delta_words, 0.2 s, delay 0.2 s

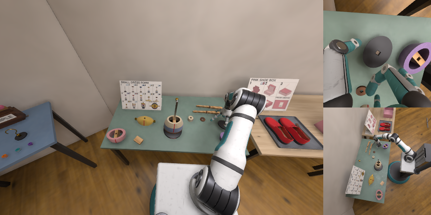R 571 811 550, 17 97 -17, -83 5 -56, 155, tips 0 -69 146, -20 7 93, 41 56 146, -69 95 129, -112 -36 129. Base. Camera 897, 0 76 65, 100 0 0

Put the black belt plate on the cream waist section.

R right 2 down 19 away 1 cw 1 open 1t500500500i500500500m500500500r500500500l500500501
